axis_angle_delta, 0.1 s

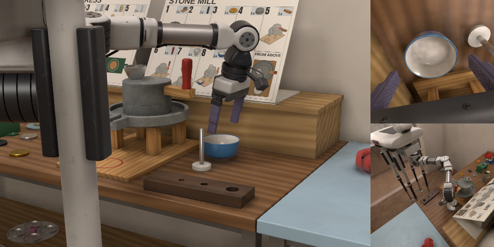R 808 -179 92, 5 22 -98, -97 23 0, 110. Camera -526 -517 435, 92 30 -24, 31 -95 -1

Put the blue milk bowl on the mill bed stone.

position: 0.1 0.1 -0.4
